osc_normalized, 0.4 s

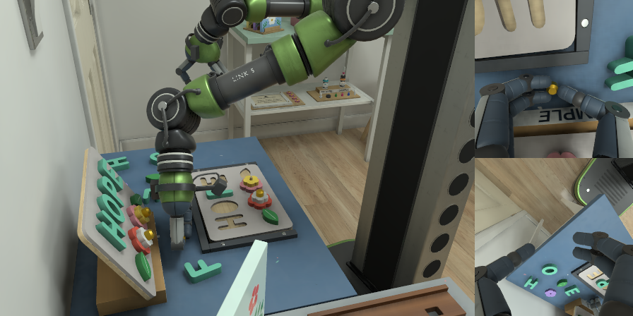R 376 -289 880, 0 0 -100, -66 75 0, 50, tips 0 -34 131, 12 33 132, -12 33 132. L 568 99 760, 0 0 -100, 34 94 0, 7, tips 0 13 128, 12 -12 130, -12 -10 130. Base. Camera 709 667 1268, -35 -79 -50, -91 41 0

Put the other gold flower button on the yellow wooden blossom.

[-0.001, 0.001, 0.001, 0.000, 0.000, 0.000, 0.21, 0.000, 0.000, 0.000, 0.000, 0.000, 0.000, 0.000, 0.000, 0.000, -0.358, -0.178, 0.226, 0.003, 0.003, 0.015, 0.95, 0.000, 0.000, 0.000, 0.000, 0.000, 0.000, 0.000, 0.000, 0.000, 0.000, 0.000, 0.000]
